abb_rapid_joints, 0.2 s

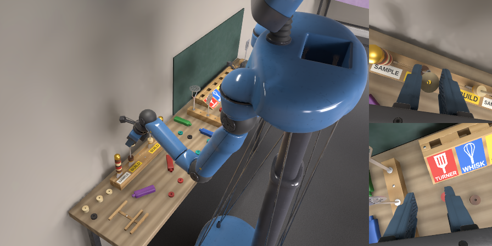R joints 70 4 108 27 -92 136, 324 -595 187, 53 -13 -84, -33 -94 -5, 42. L joints -20 14 100 -5 -85 -161, 591 49 204, 49 -9 -87, -2 -100 9, 28. Torso joints 782. Base. Camera -54 1046 1296, 27 -72 -64, -93 -38 3
T_ROB_R: MoveAbsJ [70.1,4.3,108.3,26.8,-92.2,135.8], vmax, fine, tool0;
T_ROB_R: g_MoveTo 41.6;
T_ROB_L: MoveAbsJ [-20.0,13.9,100.1,-4.8,-84.6,-160.7], vmax, fine, tool0;
T_ROB_L: g_MoveTo 27.6;
Set_torso [781.8];
Set_base [0.0,0.0,0.0];

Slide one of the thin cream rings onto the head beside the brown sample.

T_ROB_R: MoveAbsJ [68.0,2.9,101.6,21.8,-80.5,137.0], vmax, fine, tool0;
T_ROB_L: g_MoveTo 1.2;
Set_base [0.1,0.1,0.0];
